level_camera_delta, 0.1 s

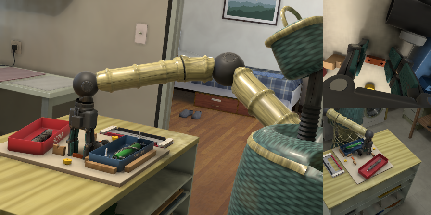R -212 542 1620, 0 100 0, 93 0 -37, 45. Camera 575, 3 22 98, 99 -11 0

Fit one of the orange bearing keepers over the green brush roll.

R500500500500500500465
